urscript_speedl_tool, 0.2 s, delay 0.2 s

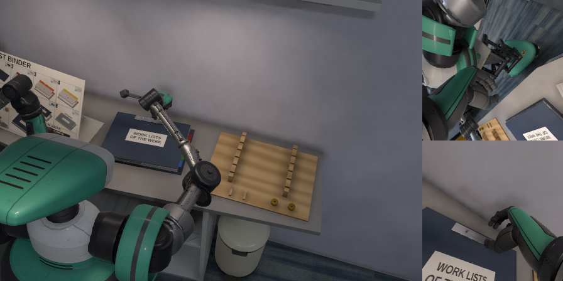R -156 1114 1044, -5 100 7, 23 -6 97, 33, tips 15 22 124, 24 71 126, 6 71 125, -10 40 66, -22 39 60. L -418 950 733, 51 82 26, 20 -41 89, 12, tips 15 -33 124, 21 -60 125, 4 -60 125, -12 -61 122, -27 -63 109. Base. Camera 2050, 4 77 63, 100 -5 0

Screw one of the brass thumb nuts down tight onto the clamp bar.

speedl(in_tool([-0.237, -0.094, -0.056, 0.02, -0.04, 0.19]), a=5) # right
rq_move(165) # right
set_thumb([0.000, 0.000, 0.000]) # right
set_index([0.000, 0.000, 0.000]) # right
set_middle([0.000, 0.000, 0.000]) # right
set_ring([0.000, 0.000, 0.000]) # right
set_little([0.000, 0.000, 0.000]) # right
speedl(in_tool([0.000, 0.000, 0.000, 0.00, 0.00, 0.00]), a=5) # left
rq_move(224) # left
set_thumb([0.000, 0.000, 0.000]) # left
set_index([0.000, 0.000, 0.000]) # left
set_middle([0.000, 0.000, 0.000]) # left
set_ring([0.000, 0.000, 0.000]) # left
set_little([0.000, 0.000, 0.000]) # left
set_base([0.000, 0.000, 0.00])
